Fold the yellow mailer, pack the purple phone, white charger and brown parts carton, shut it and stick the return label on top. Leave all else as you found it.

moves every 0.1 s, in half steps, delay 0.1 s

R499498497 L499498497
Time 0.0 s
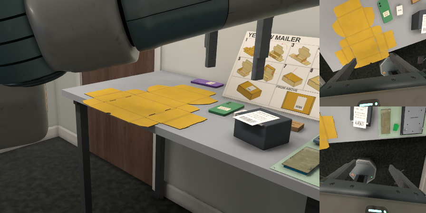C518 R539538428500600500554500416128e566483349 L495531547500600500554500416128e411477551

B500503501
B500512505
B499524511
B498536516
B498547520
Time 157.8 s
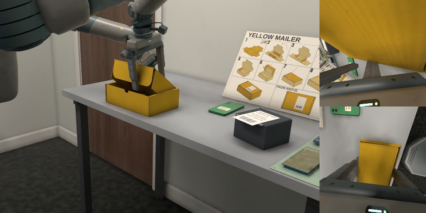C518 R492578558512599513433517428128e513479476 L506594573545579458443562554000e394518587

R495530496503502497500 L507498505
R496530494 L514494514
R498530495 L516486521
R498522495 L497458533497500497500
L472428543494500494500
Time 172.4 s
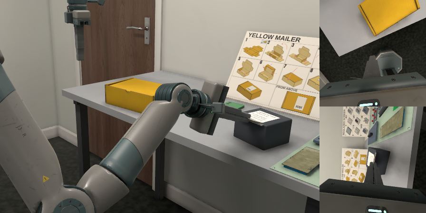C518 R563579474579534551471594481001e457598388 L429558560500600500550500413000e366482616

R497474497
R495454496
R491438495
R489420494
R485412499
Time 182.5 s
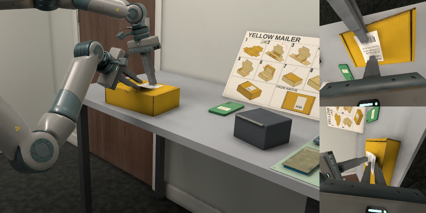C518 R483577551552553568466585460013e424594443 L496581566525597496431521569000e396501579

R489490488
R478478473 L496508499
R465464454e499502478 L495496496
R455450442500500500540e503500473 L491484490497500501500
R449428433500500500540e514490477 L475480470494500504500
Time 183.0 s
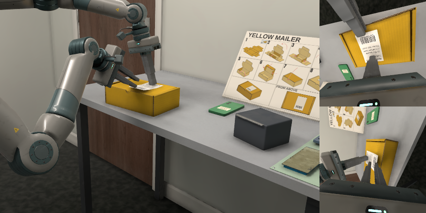C518 R479573545551553568465585460020e424594440 L496581566525597495431521569000e395500579

R447410433500500500540e528478487 L460482452492500506500
R451406440500500500519e535472497 L461498454492500506500
R460420452e535472504 L472516471
R475450470e524480504 L485526488
R488474485e513488505 L493522495
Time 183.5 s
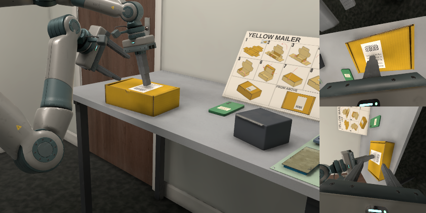C518 R470557533552552568466585460070e428591438 L490581559522597491430522568000e394497582

L496514499
hold
L496512499
L496508499
L493494495
L489480490497500501500
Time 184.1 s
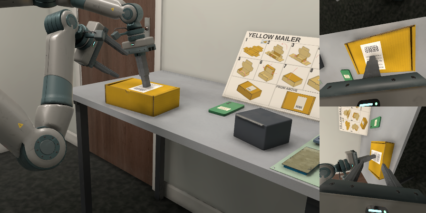C518 R469556532551553568465585460070e430589438 L490581559522597491430522568000e394498582

L473474469494500504500
L460474452491500507500
L460494456
L472520471494500504500
L487530489
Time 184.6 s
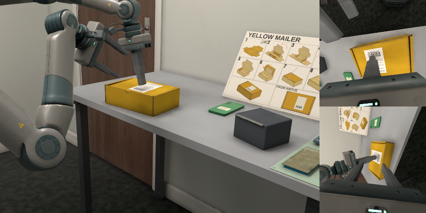C518 R469556532551553568465585460070e430589438 L485579552519597487429522567000e392495584

L493528495e506518494
hold
L496510499
hold
hold
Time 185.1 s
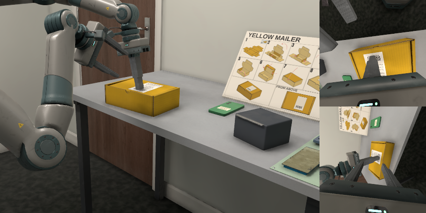C518 R469556532551553568465585460070e430589438 L484582551518597486429523567000e392495584

hold
L496490499
L491470501
L461442508503500503500
L428418517504500506540
L396404523506500508540
L384402527506500508540
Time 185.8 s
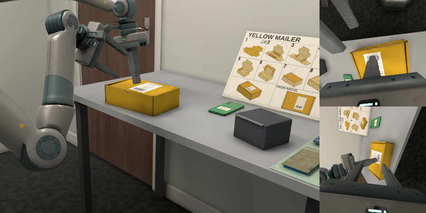C518 R470556532551553568465585460070e430589438 L477573553516598488429520567024e386485590

L395412527506500508531
L414428521506500508500
L445456512
L471476505
hold
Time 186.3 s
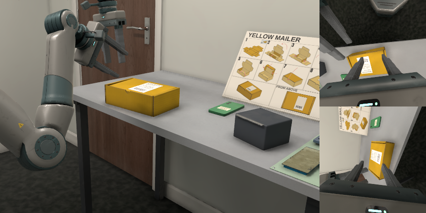C518 R469556532551553568465585460070e430589438 L460558557512599492428514568070e376472598

hold
hold
hold
hold
hold
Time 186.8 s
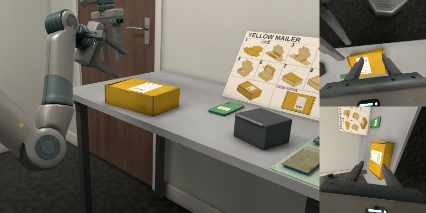C518 R469556532551553568465585460070e430589438 L459557557511599492428514568070e376472598

hold
hold
hold
hold
hold
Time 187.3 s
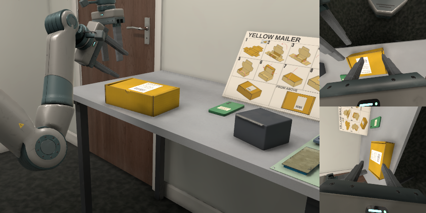C518 R469556532551553568465585460070e430589438 L459557557511599492428514568070e376472598

done
